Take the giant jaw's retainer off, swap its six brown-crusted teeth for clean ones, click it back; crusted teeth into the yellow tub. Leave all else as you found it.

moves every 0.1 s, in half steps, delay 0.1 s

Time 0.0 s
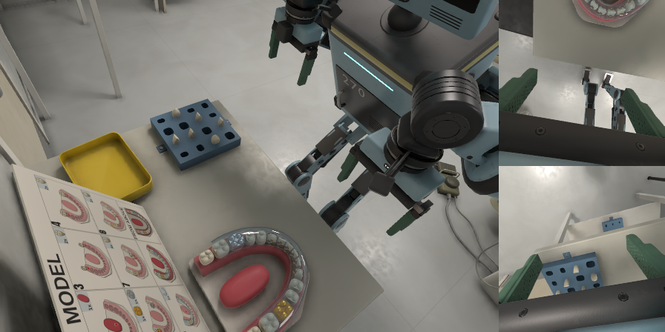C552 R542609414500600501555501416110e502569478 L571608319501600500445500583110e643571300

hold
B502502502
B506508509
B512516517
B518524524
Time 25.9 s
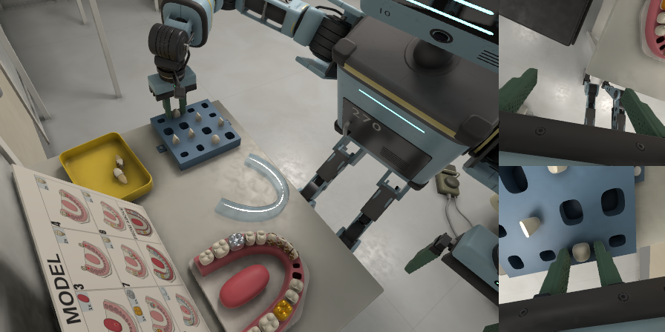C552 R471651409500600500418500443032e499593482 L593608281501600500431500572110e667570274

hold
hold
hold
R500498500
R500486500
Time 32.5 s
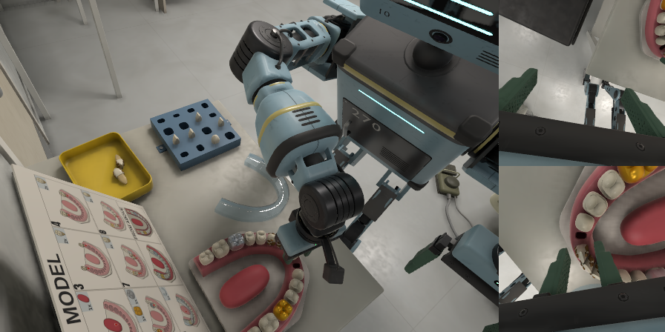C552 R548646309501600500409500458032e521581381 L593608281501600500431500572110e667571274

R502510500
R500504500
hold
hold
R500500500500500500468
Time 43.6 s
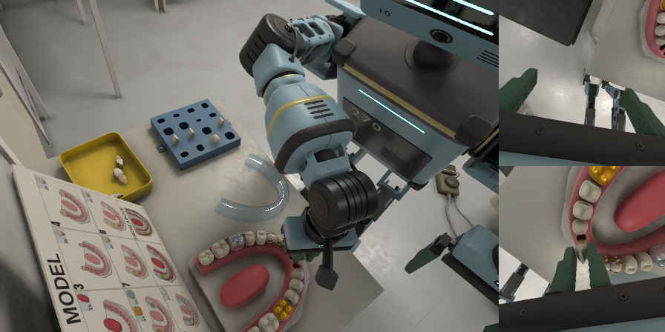C552 R549640305500600500401500489016e525577378 L593608281501600500431500572110e667571274

R501526502
R500524500
R500518500
R500512500
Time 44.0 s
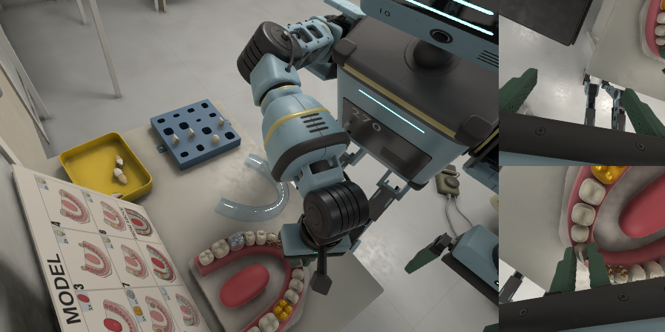C552 R549646305500600500401500489016e525580378 L593608281501600500431500572110e667571274

R500506500
hold
hold
R500500500500500500516
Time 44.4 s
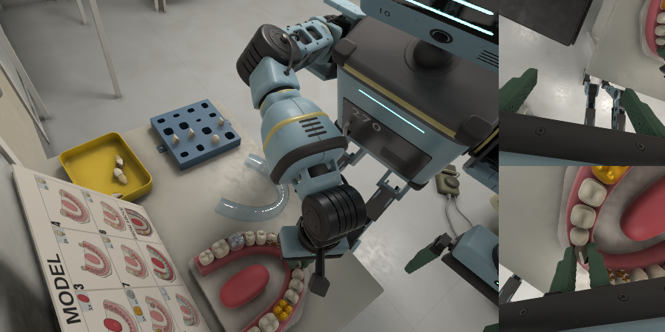C552 R549648305500600500401500489016e524581378 L593608281501600500431500572110e667571274

hold
hold
hold
R500486500
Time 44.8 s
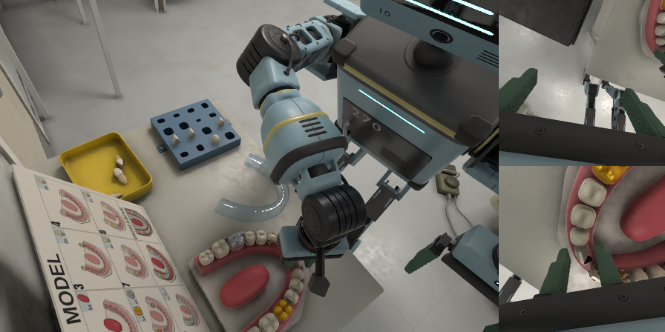C552 R549648305500600500401500489032e524581378 L593608281501600500431500572110e667571274

R500464500
R497458503500488500500
R493470513500464500500
R491484520500446500500
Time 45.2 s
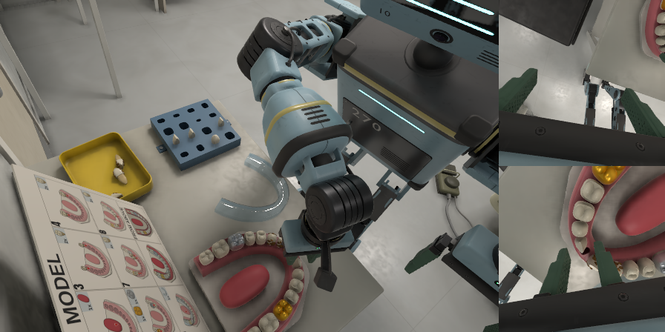C552 R549641306500600500402500482032e524578379 L593608281501600500431500572110e667571274

R488494524500438500500e479494520
R488504524500438500500
R491510522500442500500
R494518517500460498500
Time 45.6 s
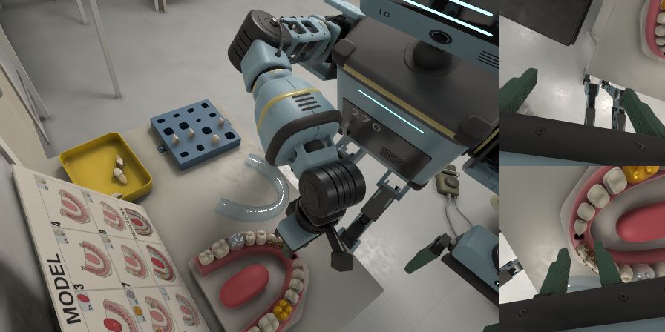C552 R546640311500600500420499440032e520577383 L593608281501600500431500572110e667571274

R496530507502482500500
R500532502
R502524500500500500500
R500516500
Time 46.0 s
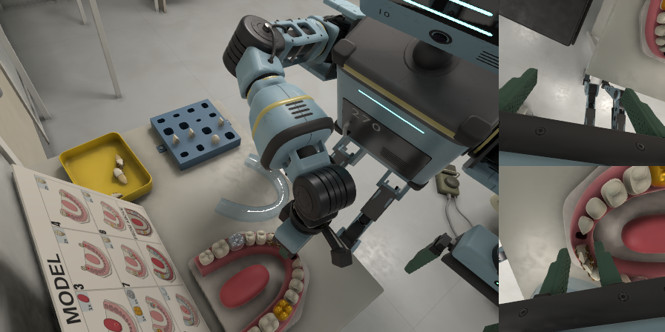C552 R546646313500600500429500430032e517580384 L593608281501600500431500572110e667571274

hold
hold
hold
R500500500500500500468
R500500500
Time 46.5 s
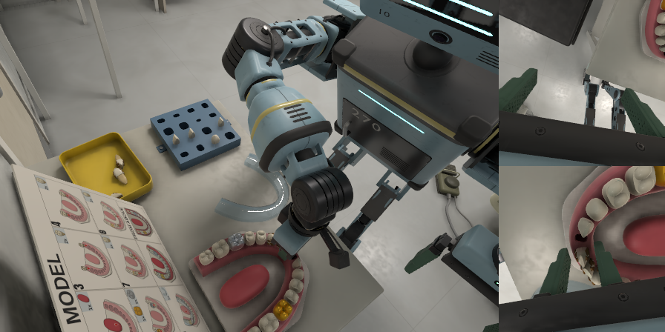C552 R546647313500600500429500430032e517581384 L593608281501600500431500572110e667571274

hold
hold
hold
hold
R500492500
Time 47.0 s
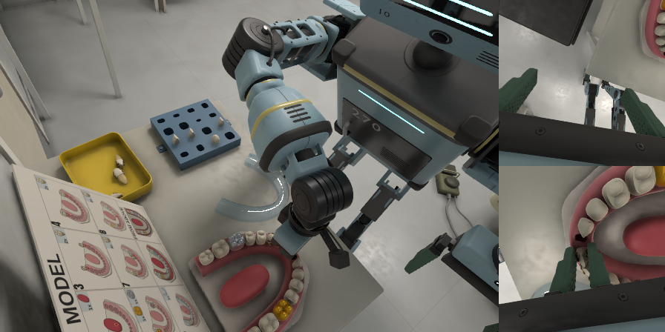C552 R546647313500600500429500430016e517581384 L593608281501600500431500572110e667571274

R500478500
R500458500
R500440500
R480436506
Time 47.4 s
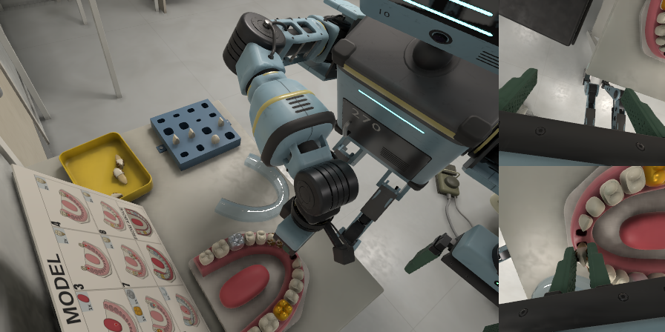C552 R546641313500600500429500430016e517579384 L593608281501600500431500572110e667571274

R446448520499500504500
R417466530497502505500
R401482536495502505500e458484556
R397492537497500505500
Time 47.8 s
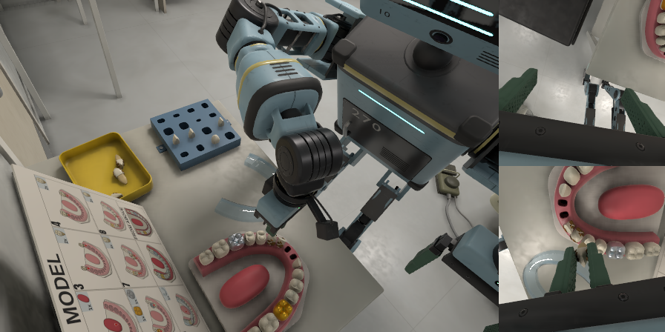C552 R532631317497600498428497430016e513574391 L593608281501600500431500572110e667571274

R397496537496500507500
R396502539496502509500
R396502539494502509500
R394504539494502509500
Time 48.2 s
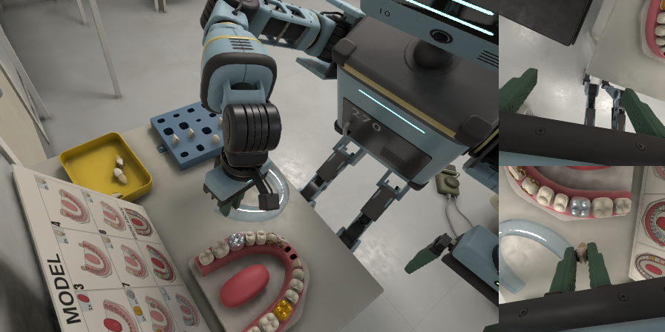C552 R510630326492599494428490431016e504573404 L593608281501600500431500572110e667571274

R394508539496502507500
R395508537496500507500e479508546
R395508537494500509500
R394510539494502509500
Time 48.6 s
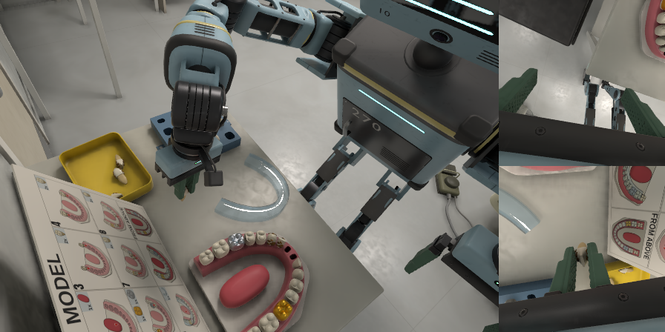C552 R486631334486599490429484432016e498576415 L593608281501600500431500572110e667571274

R397514537496502509500
R397516537496502509500
R396520539494502509500
R399522538494500507500
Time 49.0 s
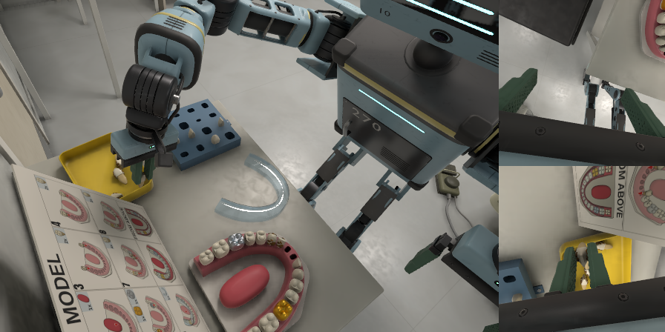C552 R463635342480597486429476434016e494580423 L593608281501600500431500572110e667571274

R400526538496500507500
R410534532496502507500
R426546528497502505500e496522501
R450552519e498524501
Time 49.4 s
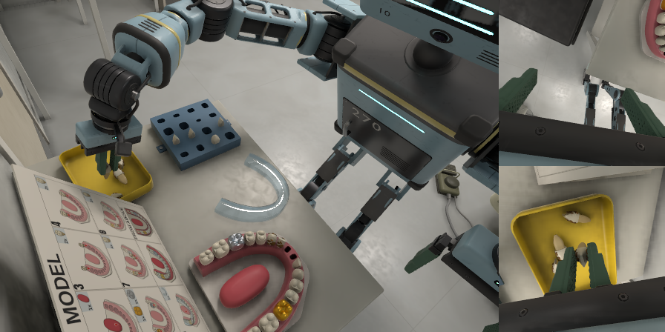C552 R442641349476596483430471435016e492586427 L593608281501600500431500572110e667570274

R480548508499500504500
R496536501500500502500
R502518500
hold
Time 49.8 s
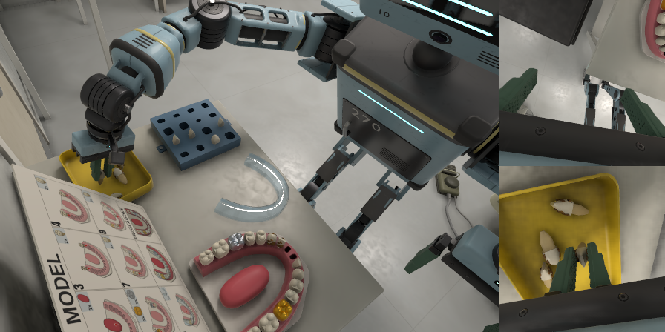C552 R438651351474595483430469435016e491591427 L593608281501600500431500572110e667571274

hold
hold
R500500500500500500516
hold
hold
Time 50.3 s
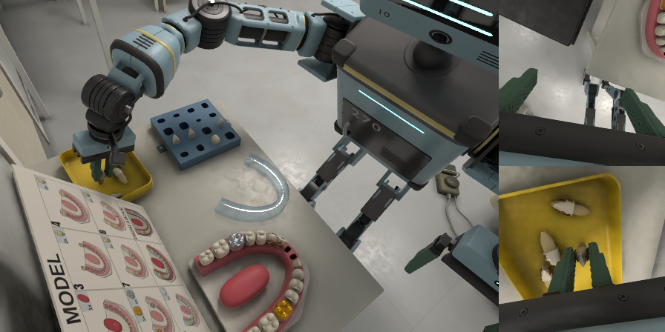C552 R438651351474595483430469435026e491591427 L593608281501600500431500572110e667571274

hold
R500486498
R500462498
R510446509500502498500
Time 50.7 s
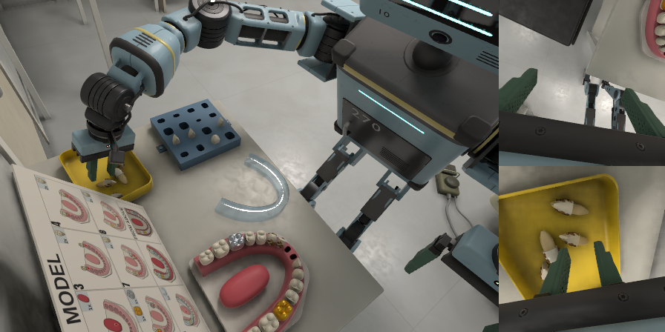C552 R438648351474595482430469435032e491591427 L593608281501600500431501572110e667571274

R530442528504504493500
R550452547507506489500
R568468561510506486500
R580484570510508482500e500478568
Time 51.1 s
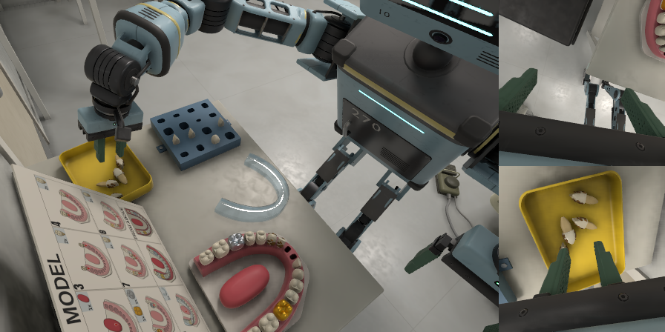C552 R446637358479597487427475437032e491585434 L593608281501600500431500572110e667571274

R583494573510508482500
R583504573510508482500
R583516573510508482500
R573528565510508482500
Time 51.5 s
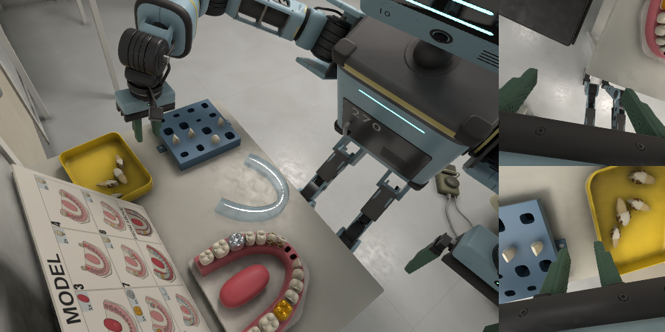C552 R464637374491599495421489440032e491582449 L593608281501600500431500572110e667571274

R560542551508506485500e504514544
R540550532505504489500e502512525
R517546514
R503538503
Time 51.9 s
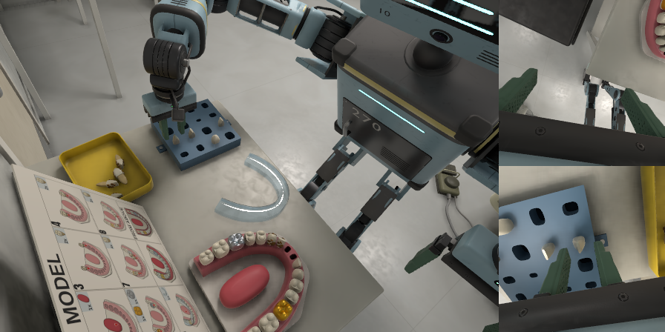C552 R475646384500600500418500443032e492585459 L593608281501600500431500572110e667571274

R500528500
R500518500
hold
hold
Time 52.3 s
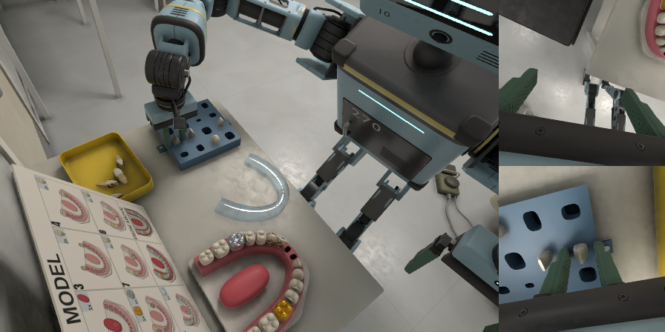C552 R475651384500600500418500443032e492587459 L593608281501600500431500572110e667571274

R500500500
hold
R500500500500500500468
hold
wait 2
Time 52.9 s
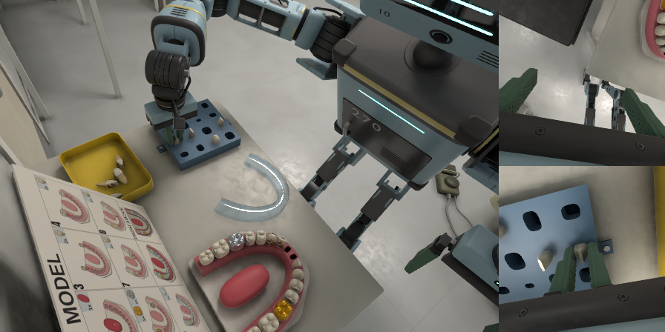C552 R475651384500600500418500443016e492587459 L593608281501600500431500572110e667571274

R500492500
R500478500
R500458500
R500440500
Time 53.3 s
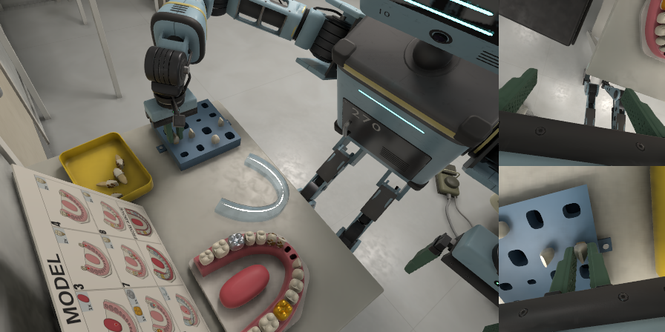C552 R475648384500600500418500443016e492587459 L593608281501600500431500572110e667571274

R511432490
R530438470502502500500
R547450448502504500500e501464453
R561466434500504500500e501466443
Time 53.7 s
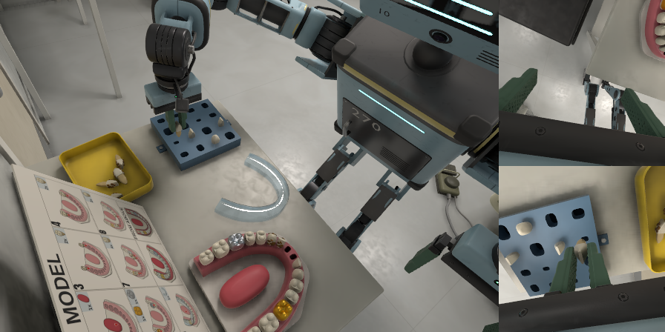C552 R479634380500600500417500444016e493582457 L593608281501600500431501572110e667571274

R568478430500504500500e502472439
R571488428498506500500e504478433
R571490425498506500500e506480430
R571494426500504500500e510482424
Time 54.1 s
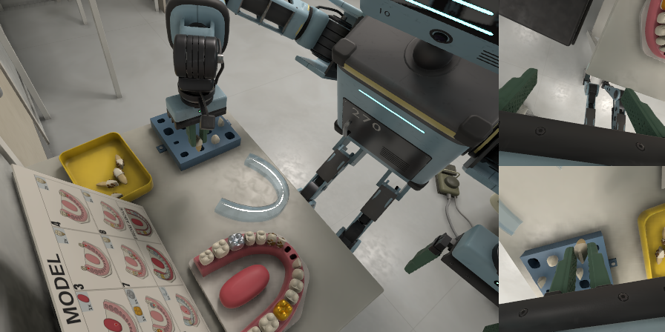C552 R494630364500600500415500447016e493575444 L593608281501600500431501572110e667571274

R571496426500506500500e514482423
R571498426499506498500e518484424
R571500428499504498500
R571500428500506500500
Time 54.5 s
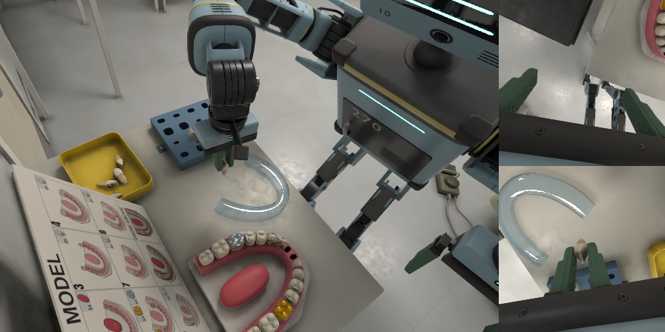C552 R510629348500600501413500451016e496571426 L593608281501600500431501572110e667570274

R573502427500506500500
R571504426498504500500
R571506428498506500500e541496421
R571506428e547496423
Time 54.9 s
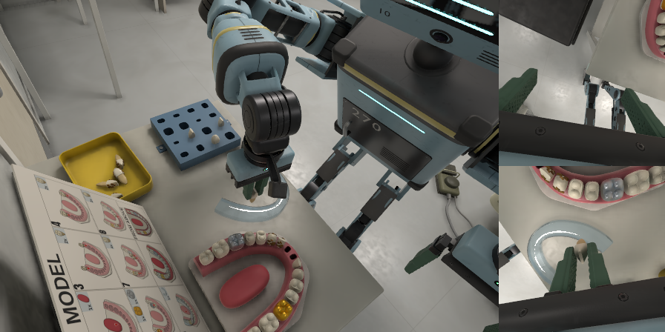C552 R526630332500600500411500454016e503570408 L593608281501600500431501572110e667571274

R571508428500504500500e552504420
R571510428500506500500e555510425
R565514435e552512436
R552514445498502500500
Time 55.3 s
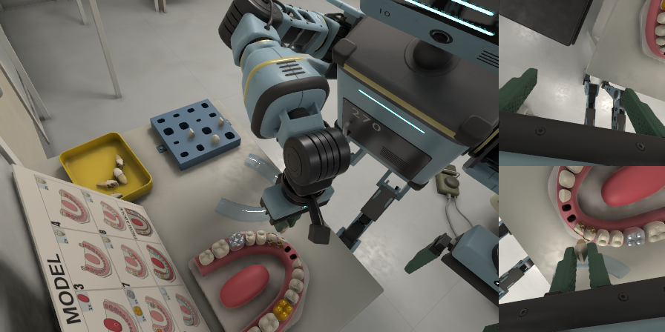C552 R541632317500600501409501458016e514571391 L593608281501600500431501572110e667571274

R535512463498502500500
R516506485
hold
hold
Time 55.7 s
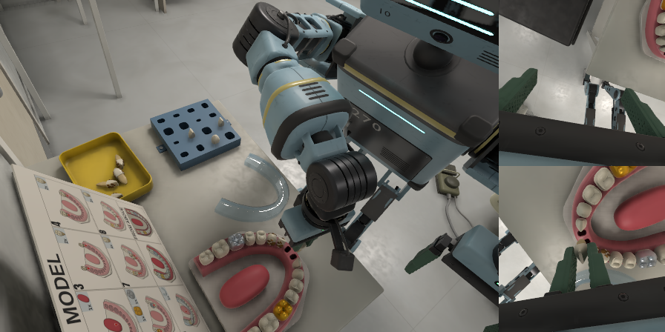C552 R548634310500600500409500459016e522573383 L593608281501600500431500572110e667571274

hold
hold
R500526500
R498548500
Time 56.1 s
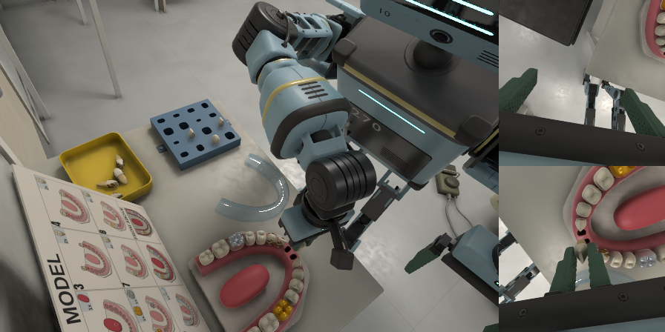C552 R548634310500600500409500459016e522573383 L593608281501600500431500572110e667571274

R498550500
R500538498
R500528500
R502524500
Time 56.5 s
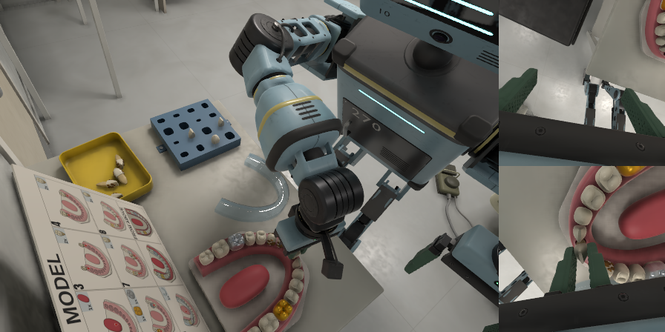C552 R547644310500600500409500459016e521578382 L593608281501600500431500572110e667571274

R500520500
R500518500
hold
R500504500
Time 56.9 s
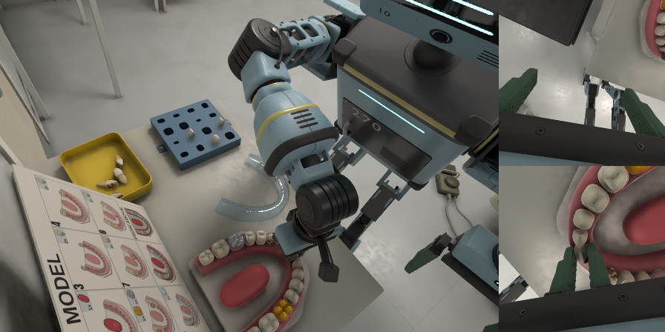C552 R547648310500600500409500459016e520580381 L593608281501600500431500572110e667571274

hold
hold
R500500498500500500516
hold
hold
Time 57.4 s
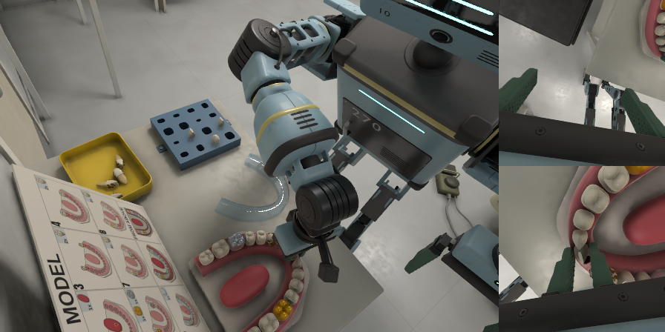C552 R547648310500600500409500459027e520580381 L593608281501600500431500572110e667571274

hold
R500488502
R500464500
R495456503500488500500
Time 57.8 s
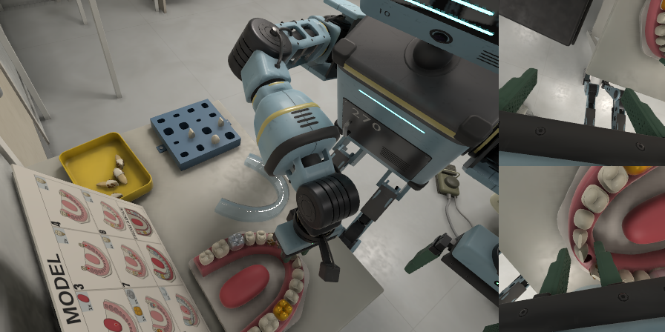C552 R547646310500600500409500459032e520580381 L593608281501600500431500572110e667571274

R489470510500464500500
R484486517500446500500
R483494519500438500500e481498518
R481500518500438500500
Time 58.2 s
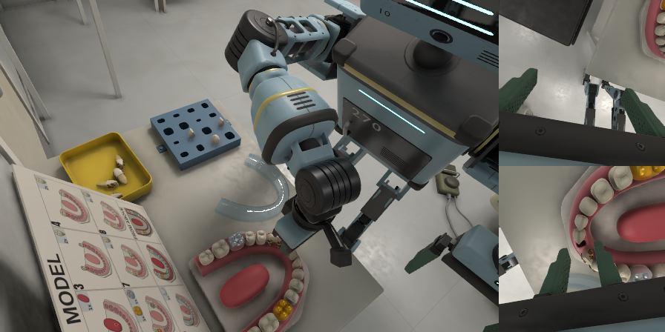C552 R545640313500600500425500434032e518578384 L593608281501600500431500572110e667571274

R484508517500442500500
R489520512500458500500
R495530505
R500532502
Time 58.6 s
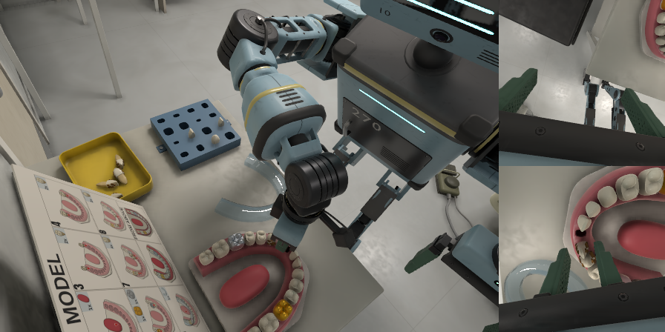C552 R542643316500600500454500411032e514579387 L593608281501600500431500572110e667570274

R500526500500500500500
R500516500
hold
hold
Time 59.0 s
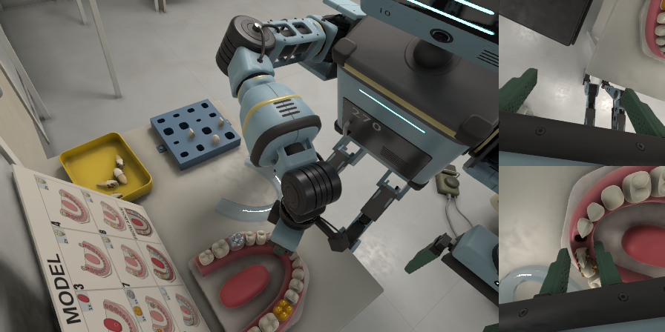C552 R542648316500600500454500411032e513582387 L593608281501600500431500572110e667570274

hold
R500500500500500500468
hold
hold
hold
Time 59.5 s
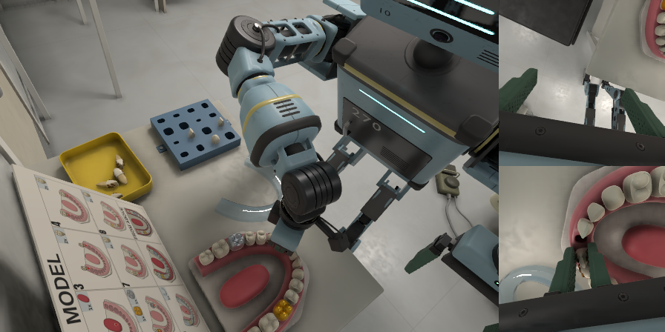C552 R542648316500600500454500411016e513582387 L593608281501600500431500572110e667570274

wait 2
R500492500
R500478500
R500458500
R500440500
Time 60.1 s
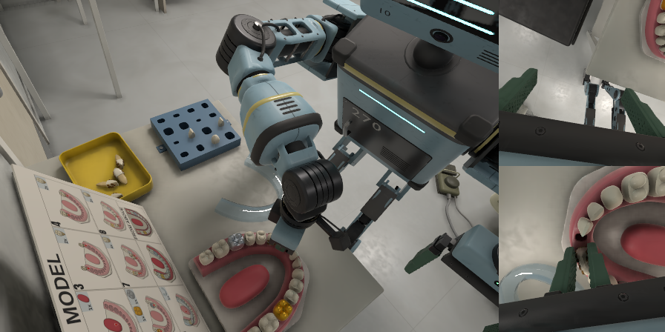C552 R542646316500600500454500411016e513581387 L593608281501600500431500572110e667570274

R482436506500500502500
R450448519499502504500
R422466533497502503500e468478550
R410482540497502503500
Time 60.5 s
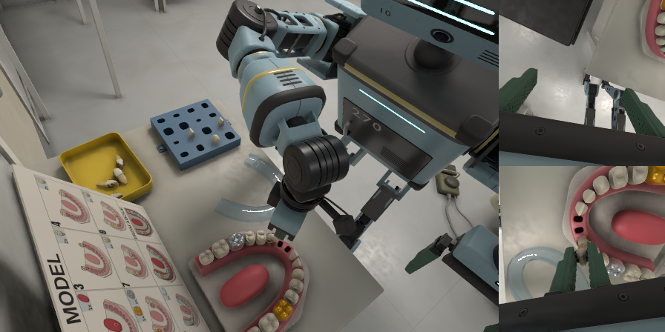C552 R537633317498600499454499411016e512576391 L593608281501600500431500572110e667570274

R406490541497502505500
R404494541496502507500
R404498539496502507500
R404500541496504507500
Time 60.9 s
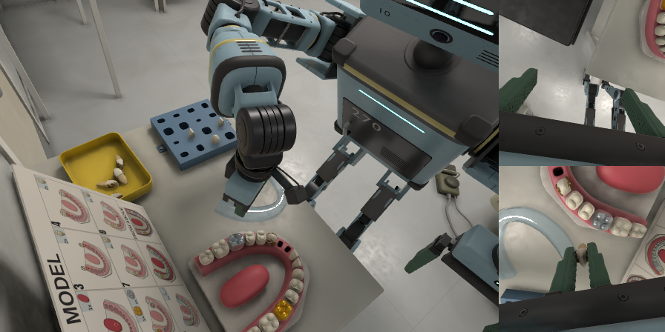C552 R517630326495600496453494412016e503574404 L593608281501600500431500572110e667571274

R404504541496504507500e475504554
R404504541496502507500e480500551
R404504541496502507500
R404506541496504507500
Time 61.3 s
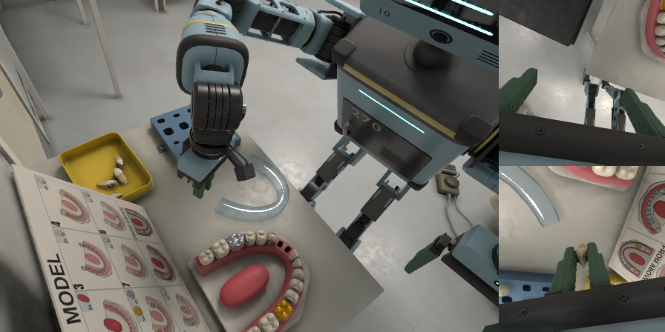C552 R495631335490599493451489413016e498575416 L593608281501600500431500572110e667571274

R403510543496504507500
R404510541496502507500
R406512541496502507500
R406514541496504507500
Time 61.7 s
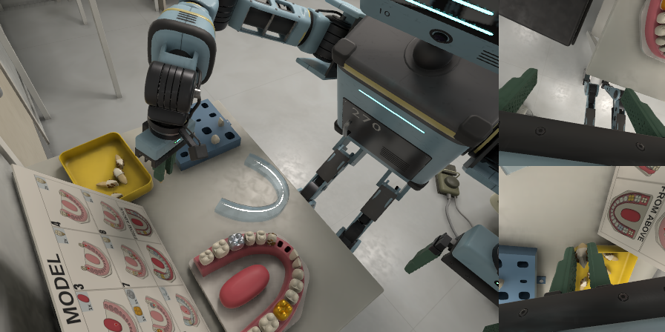C552 R474632344485598490450484415016e494579426 L593608281501600500431500572110e667571274

R406514541496504507500
R404516541496502507500e493514521
R406522541496502507500e493514513
R408526540497502505500
